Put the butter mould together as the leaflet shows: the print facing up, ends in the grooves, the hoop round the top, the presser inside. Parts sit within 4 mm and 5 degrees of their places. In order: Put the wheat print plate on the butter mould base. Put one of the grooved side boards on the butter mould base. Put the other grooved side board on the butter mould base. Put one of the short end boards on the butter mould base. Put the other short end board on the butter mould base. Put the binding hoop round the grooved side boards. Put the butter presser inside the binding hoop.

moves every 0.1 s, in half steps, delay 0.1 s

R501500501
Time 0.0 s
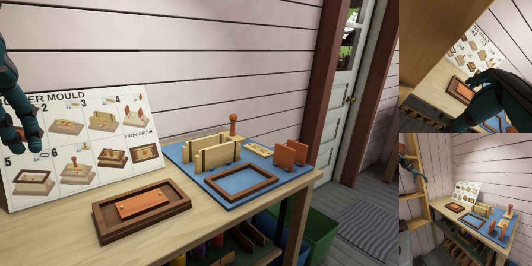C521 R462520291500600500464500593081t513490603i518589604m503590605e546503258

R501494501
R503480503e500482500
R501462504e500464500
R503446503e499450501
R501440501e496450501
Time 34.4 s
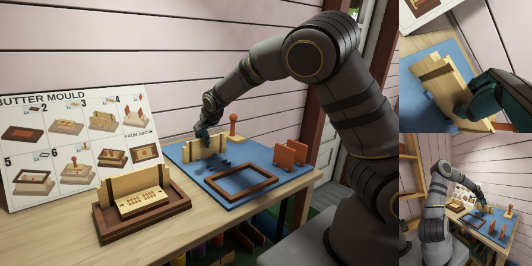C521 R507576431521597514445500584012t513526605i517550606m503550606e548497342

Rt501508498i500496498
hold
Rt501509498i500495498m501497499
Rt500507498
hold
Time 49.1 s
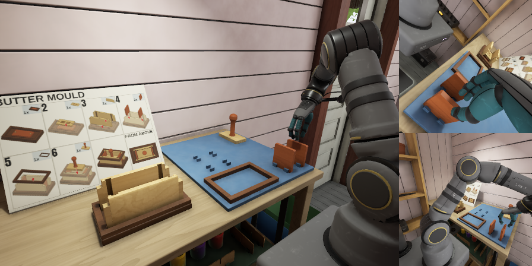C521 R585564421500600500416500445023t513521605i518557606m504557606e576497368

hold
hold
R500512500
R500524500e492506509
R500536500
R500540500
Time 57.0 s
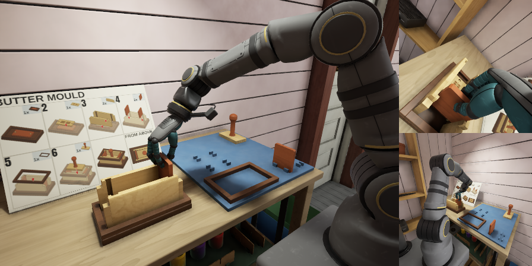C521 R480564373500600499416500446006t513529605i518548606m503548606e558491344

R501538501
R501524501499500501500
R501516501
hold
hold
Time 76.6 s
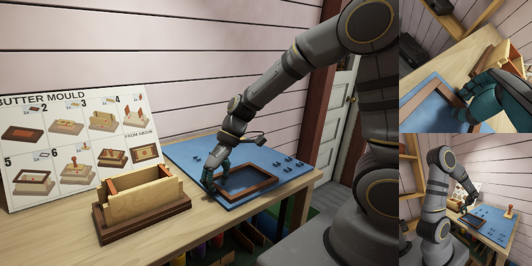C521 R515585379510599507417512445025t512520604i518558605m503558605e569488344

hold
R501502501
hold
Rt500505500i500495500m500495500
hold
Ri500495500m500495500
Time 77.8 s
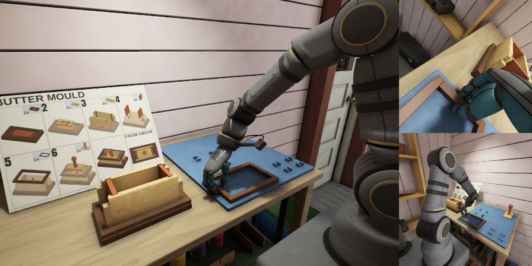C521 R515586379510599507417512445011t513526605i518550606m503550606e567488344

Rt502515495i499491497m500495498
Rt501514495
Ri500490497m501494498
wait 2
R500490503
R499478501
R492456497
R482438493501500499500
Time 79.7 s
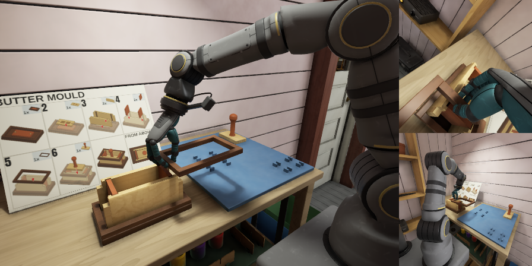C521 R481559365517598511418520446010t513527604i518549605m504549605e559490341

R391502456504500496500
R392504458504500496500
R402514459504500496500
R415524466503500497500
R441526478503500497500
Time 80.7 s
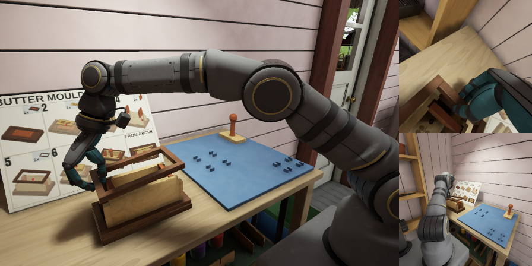C521 R446564351523596515420528447010t513527604i518549605m504549605e531513341

hold
R500502503
R500506503
R500510503501500499500
R503512503
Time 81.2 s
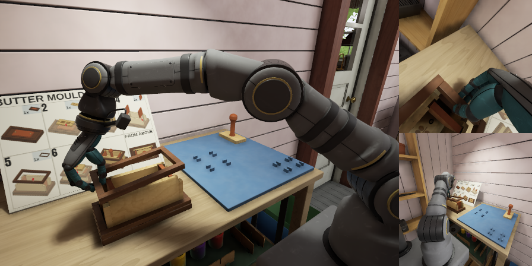C521 R446565351523596515420528447010t513527604i518549605m504549605e531513341

R504510504500500503500
R508504506496500507500
R508500506493500510500e517476497
R507498504493500510500
R506500503493500510500
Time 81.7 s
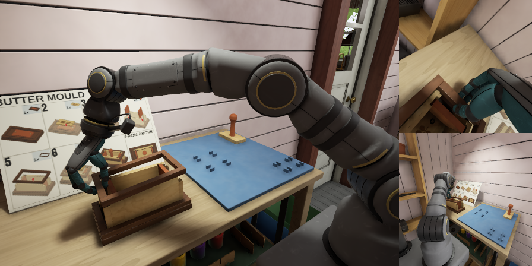C521 R447567351520597513419524447010t513527604i518549605m504549605e533510341

R504500504493500510500
R504502504494500508500
R501504501496500507500
R501506501497500506500
R501504501497500506500
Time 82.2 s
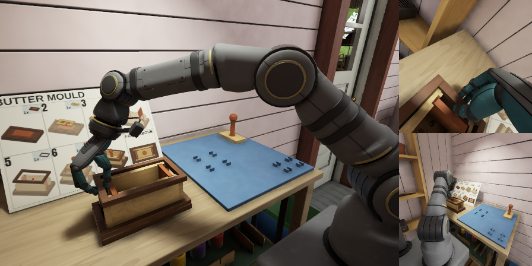C521 R447567352513599508418515446010t513527604i518549605m504549605e536507342

hold
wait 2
R500500500t501512497i500494498m500497499
Rt500504499i500498499m500499499
Rt500499500i500501500m500501500
Rt500499500i500501500m500501500
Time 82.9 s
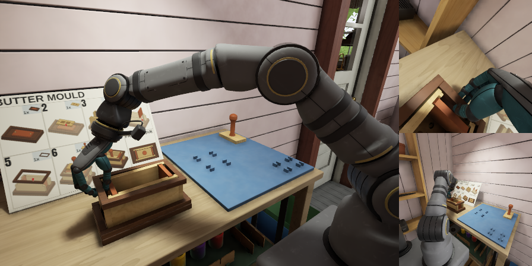C521 R447568351510599507417513445011t513526605i518549605m504550605e536506342

Rt500498500i500502500m500502500
Rt500498500i500503500m500503500
Rt500497500
R500496500t500496500
R499490499
R494482497t500496500
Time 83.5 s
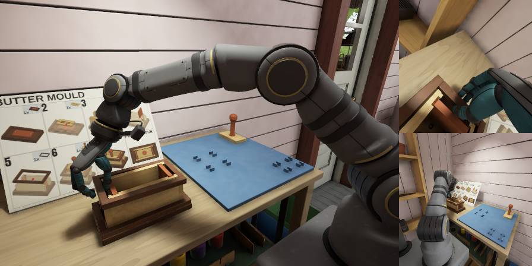C521 R447568351510599507417513445016t513524604i518553605m504553605e536506342

R493470496
R493464496t500497500i500504500m500504500
R501462507499504501500t500493500i500510500m500510500
R514464523499508501500t500489500i500515500m500514500
R535458549499516501500t500488500i500515500m500514500
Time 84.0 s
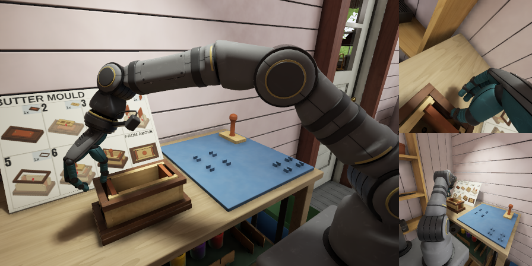C521 R445562350510599507417512446027t513518604i518557605m504557605e536507342

R552454572499524501500t500492500
R567462589499532501500
R574478599499534501500t500499500
R577492604499536501500
R578496606499536501500
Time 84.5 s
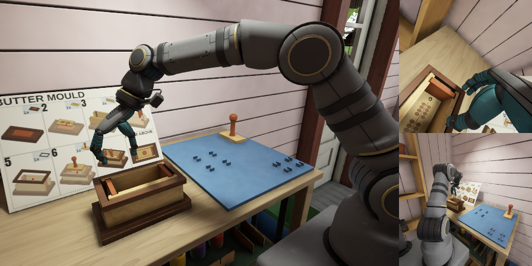C521 R457554367510599504408510463052t513507604i518572605m504571605e546498344

R577498604500538503500
R577498604500536503500
R577500604500536503500
R578500606499536501500
R578500606501538501500
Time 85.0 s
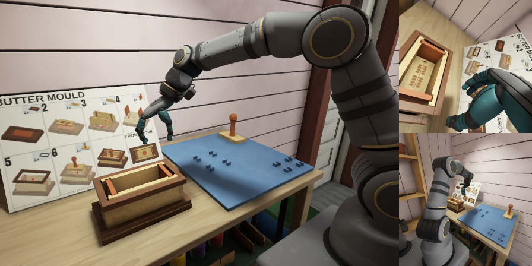C521 R475554391508600500401508492052t513507604i518572605m504571605e557493347

R578498606501538501500
R577498604501536501500e510500513
R577500604500536503500e506504517
R577500604500536503500e503506520
R578500603501538501500e503508525
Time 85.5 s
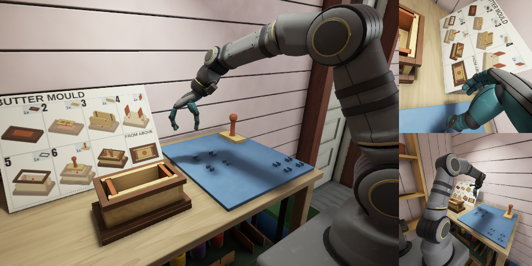C521 R493554415506600498403506522052t513507604i518572605m504571605e561492350

R578500603501538501500
R577500604503536503500
R577500604503536503500
R577500604503536503500
R577500602503538503500
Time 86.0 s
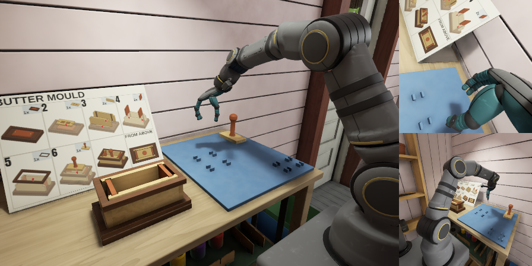C521 R511554440503600498413504550052t513507604i518572605m504571605e561495358

R577500602503538503500
R578500603503536503500
R575500603501536501500
R571500596503534500500
R561500583504530501500
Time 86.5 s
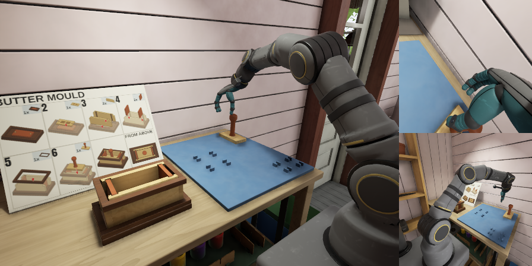C521 R529554464501600498432502573052t513507604i518572605m504571605e561503370

R545504559504522501500
R528508537501514501500
R513508518
hold
R501500501
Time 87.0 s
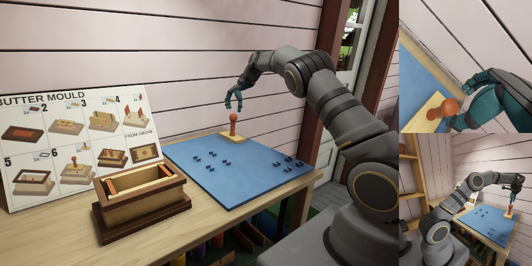C521 R538555477500600499445501583052t513507604i518572605m504571605e563511379

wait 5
R500500500
hold
hold
R499510499
R499522499
R499534499
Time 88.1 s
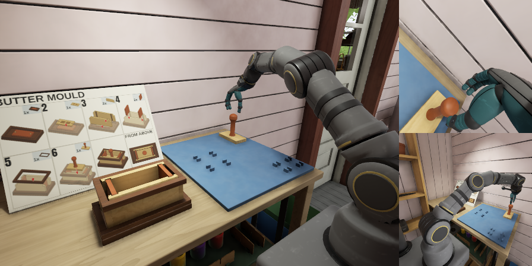C521 R538556477500600500445500583052t513507604i518572605m504571605e563511379

R500538500
R500532500
R500522500
Re492504497
hold
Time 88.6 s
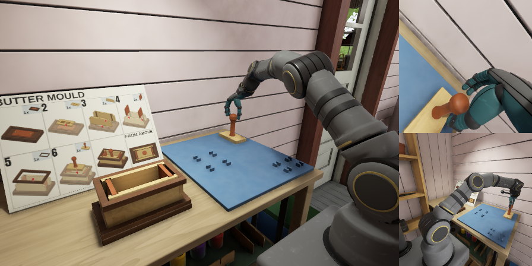C521 R538563477500600500445500583052t513507604i518572605m504571605e563511379

hold
Rt500503500i500498500m500497500
Rt500505500i500495500m500495500
Rt500505500m500495500
Rt500505500i500495500m500495500
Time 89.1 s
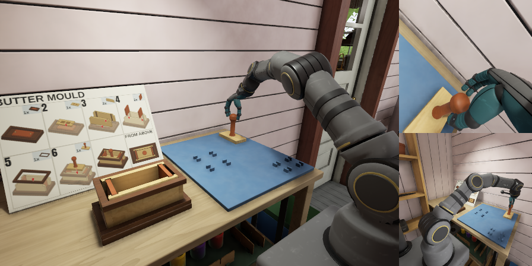C521 R538563477500600500445500583046t513510604i518569605m504568605e562511379

Rt500504500i500495500m500495500
Rt500504500i500495500m500495500
Rt500504500i500495500m500495500
Rt500504500i500494500m500495500
Rt500504500i500494500m500495500
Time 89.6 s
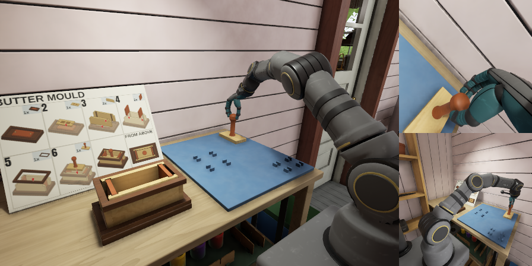C521 R538563477500600500445500583032t513516604i518561606m504560605e562511379

Rt500504500i500494500m499500500
Rt500501500i500499500m500499500
Rt500505499i500497499m500497499
Rm500497499
Rt500506499i499495499m500497499
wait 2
R501490501i500496499
R500476500
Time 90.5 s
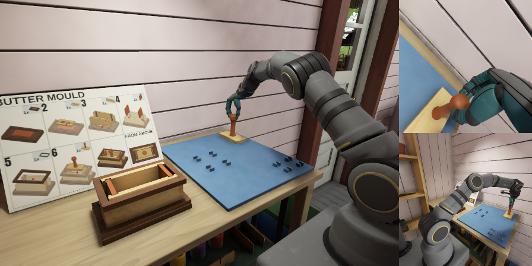C521 R538563477500600500445500583027t513518605i518557606m503558605e562511379

R494452492500498500500
R487432479500492500500
R474418460500484500500
R463412444499476501500t501507499
R452416429496472501500t501508499i500495499m500497499
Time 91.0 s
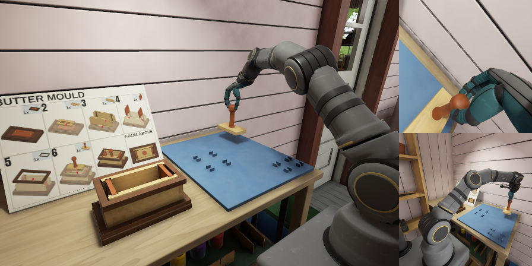C521 R535550472500600500439500580027t513518605i518557605m503558605e562508376

R447424420496468501500
R440438412496464501500
R439452408494462500500
R435472404494460500500
R433486400494458500500
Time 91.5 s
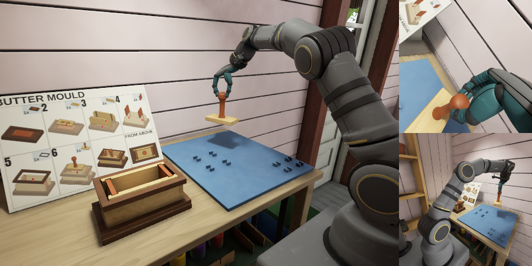C521 R521535452500600497420502560027t513518605i518557606m503558605e563499366

R430496397494458500500
R430498397494458500500
R432498398496458499500
R432498398496458499500
R432498398494460500500
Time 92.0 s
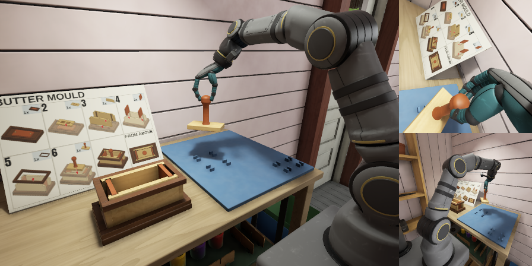C521 R505534428502600494405504530027t513518605i518557606m503558605e563494356

R432498398493460499500
R432500398494458497500
R430498400496458499500e477502483
R430498400496458499500
R432498398496460499500
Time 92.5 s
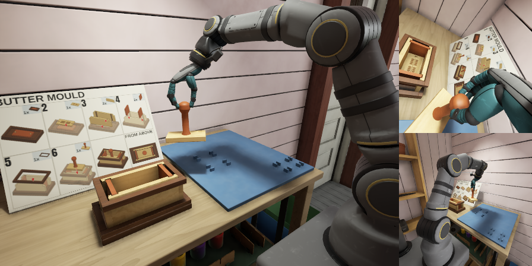C521 R489534404506599492400506496027t513518605i518557606m503558605e561492351

R432500398494458497500
R433498400496458496500
R433498400497458497500
R433500400497460497500
R439508408496464499500
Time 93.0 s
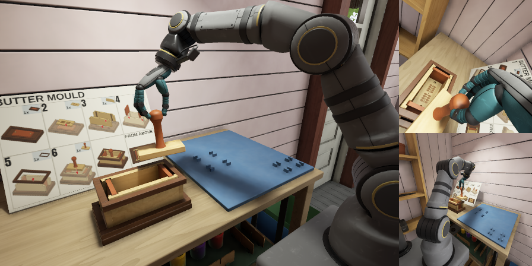C521 R473534380512599492407508463027t513518605i518557606m503558605e553495349

R449518424497470497500
R465520448499478499500
R480516469499486499500
R493508487
R499502496499498501500
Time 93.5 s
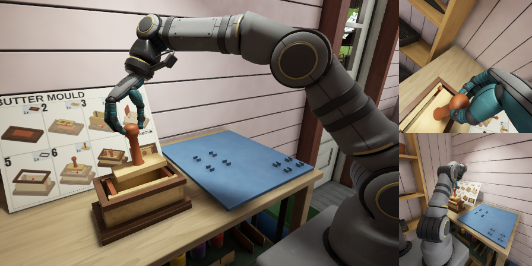C521 R463538365515599493417509446027t513518605i518557606m503558605e545501349

R501500501
hold
hold
hold
hold
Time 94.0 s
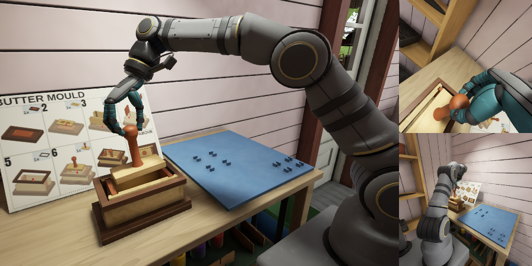C521 R463538365515599493417509445027t513518605i518557606m503558605e545501349

hold
R503498503
hold
hold
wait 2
R501496501496500496500
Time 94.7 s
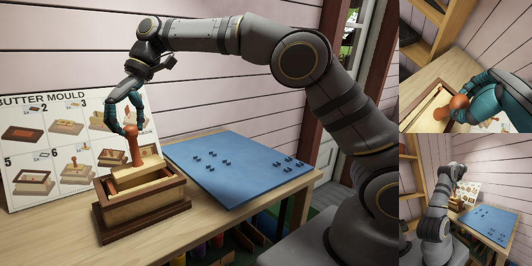C521 R463538365515599493417509445027t513518605i518557606m503558605e545501349

R500496500491500492500
R499502501491500492500
R501508501
R501510501
R501510501
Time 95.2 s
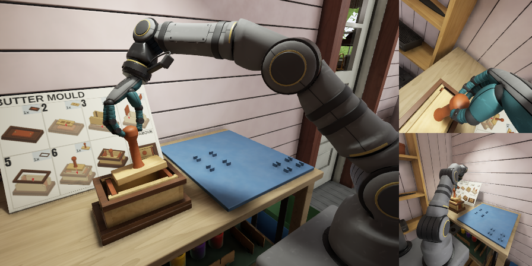C521 R463539365519597489417510445027t513518605i518557606m503558605e542504351

R499510501
R496506501501500501500
R496502501501500504500
R500502500503498508500
R510502499506498511500
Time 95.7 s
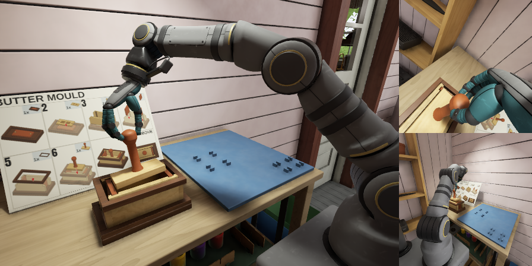C521 R462541365518598489417509445027t513518605i518557605m503558605e542504351

R514502497506500511500
R516502496506500511500
R513504496504500510500
R513506496504500510500
R514506497503500508500
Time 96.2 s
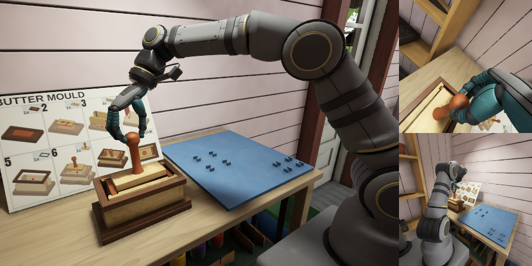C521 R464542364509599494417504445027t513518605i518557605m503558605e548498347

R514506497504500507500
R513506499503500506500
hold
hold
hold
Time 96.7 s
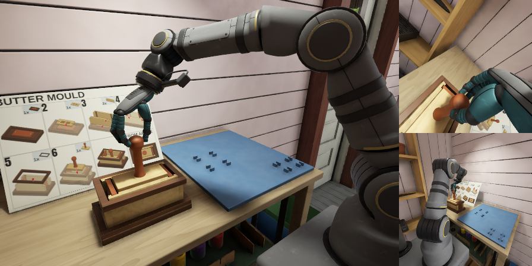C521 R466544363504600496417501445027t513518605i518557605m503558605e553494345

R501510501
R503522500501498501500
R503536500
R503540503
R503542503
R501538501
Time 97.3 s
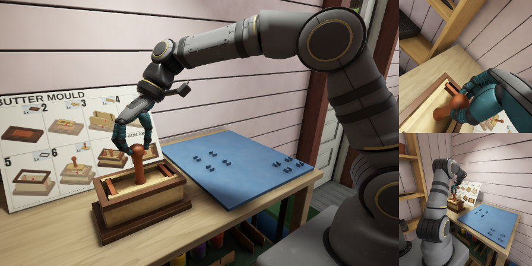C521 R466550363504600496417501444027t513518605i518557605m503558605e553494346

R501530501
R501520501
hold
R501502501
hold
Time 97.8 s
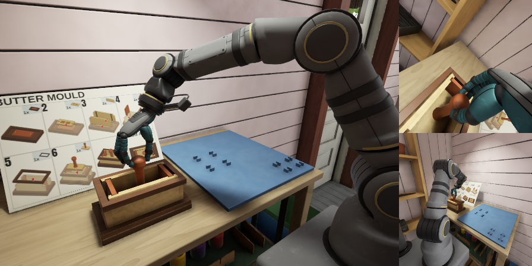C521 R466557363504600496417501444027t513518605i518557605m503558605e552495346

hold
R501498501499500501500t500504499i499498499m500499500
Rt500501500i500499500m500499500
Rt500499500i500501500m500501500
Rt500498500i500502500m500502500
Rt500498500i500503500m500503500
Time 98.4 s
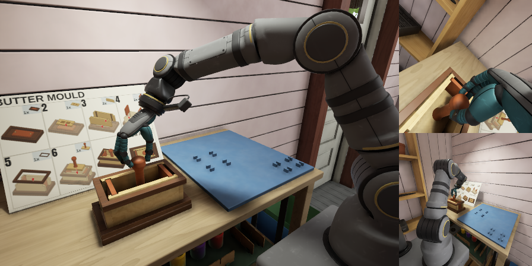C521 R466557363503600496417500444029t513517605i518558606m503559606e552495346

Rt500497500i500503500m500503500
Rt500493500i500509500m500508500
Rt500495500
hold
hold
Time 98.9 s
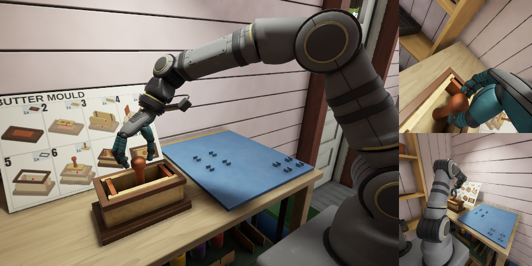C521 R466557363503600496417500444044t513511605i518567606m503567606e552495346

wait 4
R501486501
R501468501t500498500i500502500m500502500
R506444500t500493500i500508500m500508500
R510424499e511492486
R525416494
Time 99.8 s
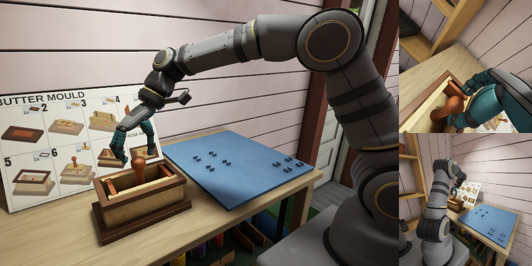C521 R466552363503600496417500444050t513508605i518571606m503571606e553494346

R541418487
R557434483
R562452480
R554470483
R537482489
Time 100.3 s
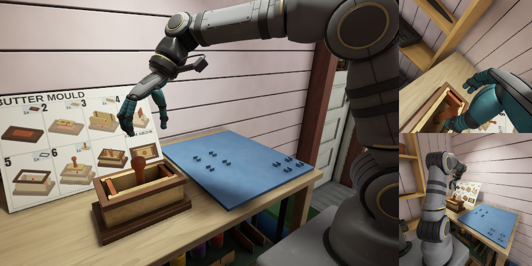C521 R476535360503600496417500444060t513503605i518576606m503576606e563489341

hold
R506498500
hold
hold
hold
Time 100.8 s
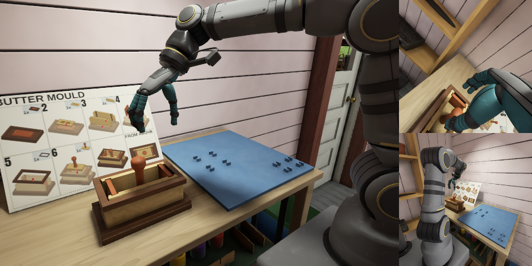C521 R480533358503600496417500444060t513503605i518576606m503576606e567488339

hold
hold
hold
hold
hold
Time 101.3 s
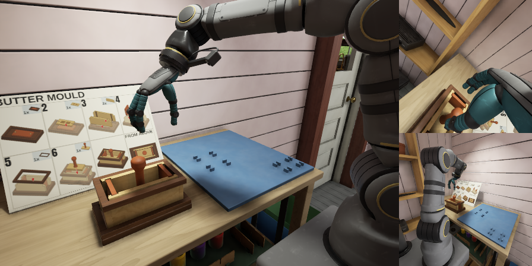C521 R480533358503600496417500444060t513503605i518576606m503576606e567488339

done
